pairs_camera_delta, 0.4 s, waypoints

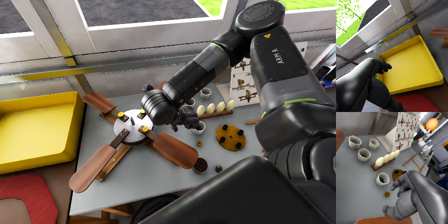R 54 52 573, -1 61 80, 85 -42 33, 25, tips 15 19 125, 16 75 126, 6 43 74, -10 40 66, -22 39 59. L -523 68 351, 0 61 79, 47 70 -54, 96, tips 15 12 123, 21 -106 124, 4 -106 125, -13 -107 122, -28 -104 102. Base. Head -28 52. Camera 646, 0 -61 -79

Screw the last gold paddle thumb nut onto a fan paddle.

R: position x=+59 y=+10 z=+7 rotation rx=-0.4 ry=+21.3 rz=+27.6 grip=+1 thumb thumb_x=+0 thumb_y=+0 thumb_z=+0 index index_x=+0 index_y=-1 index_z=+0 middle middle_x=+0 middle_y=+0 middle_z=+0 ring ring_x=+0 ring_y=+0 ring_z=+0 little little_x=+0 little_y=+0 little_z=+0 | L: position x=+0 y=+0 z=+0 rotation rx=+0.0 ry=-0.1 rz=+0.0 | base forward=+0 left=+0 turn_left=+0.0 | head pan=+0.1 tilt=-0.1
